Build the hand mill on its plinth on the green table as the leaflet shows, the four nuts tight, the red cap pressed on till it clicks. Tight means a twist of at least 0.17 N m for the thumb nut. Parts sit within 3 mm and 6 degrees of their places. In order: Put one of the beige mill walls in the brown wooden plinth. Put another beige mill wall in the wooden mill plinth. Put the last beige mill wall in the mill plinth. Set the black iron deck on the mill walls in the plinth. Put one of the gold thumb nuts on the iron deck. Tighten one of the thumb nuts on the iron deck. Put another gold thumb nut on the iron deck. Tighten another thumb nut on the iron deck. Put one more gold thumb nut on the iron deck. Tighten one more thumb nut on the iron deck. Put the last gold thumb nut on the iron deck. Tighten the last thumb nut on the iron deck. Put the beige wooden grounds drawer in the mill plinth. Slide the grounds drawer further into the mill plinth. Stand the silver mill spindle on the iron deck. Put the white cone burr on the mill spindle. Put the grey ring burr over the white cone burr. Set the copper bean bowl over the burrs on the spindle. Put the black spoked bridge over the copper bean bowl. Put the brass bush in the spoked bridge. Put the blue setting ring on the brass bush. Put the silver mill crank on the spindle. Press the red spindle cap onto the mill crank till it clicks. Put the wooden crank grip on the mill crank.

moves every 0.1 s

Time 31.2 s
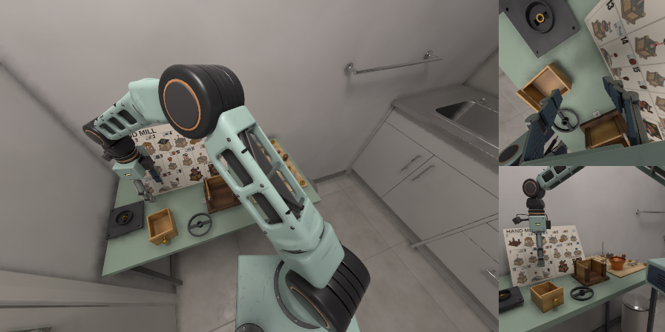C550 R408637334500600500492500600080e481532304

R455513479501506500500
R453515479500506500500
R454517479500506501500
R455519479500506501500
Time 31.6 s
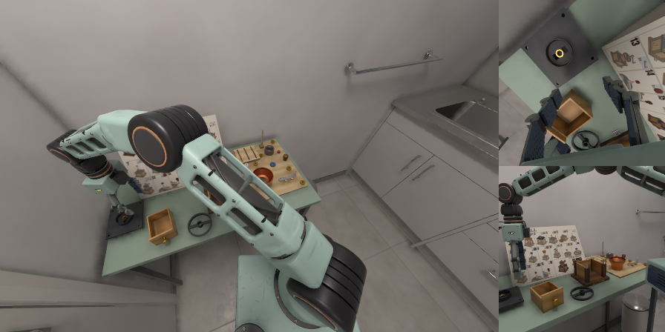C550 R386644324501600500502500600080e466545300

R458521480501505501500
R462524483501505501500
R472522487500504501500
R483519492500502501500
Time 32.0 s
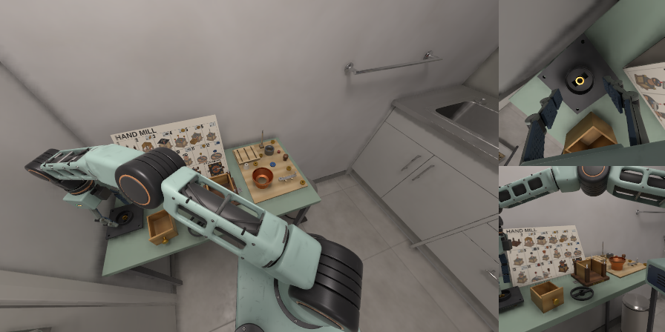C550 R371653317501600500509500600080e453564293

R492513497
R497505499
hold
hold
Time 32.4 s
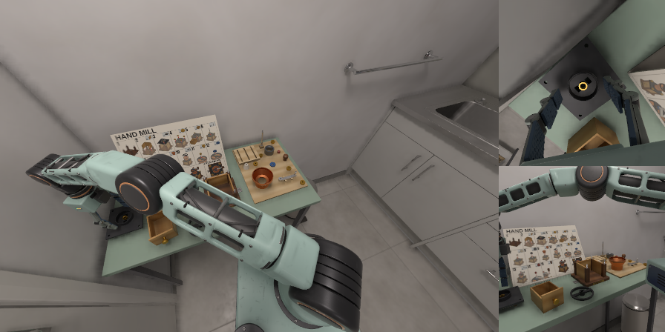C550 R370655317500600501509499600080e452567292

hold
R500504501
R500507501
R501511501
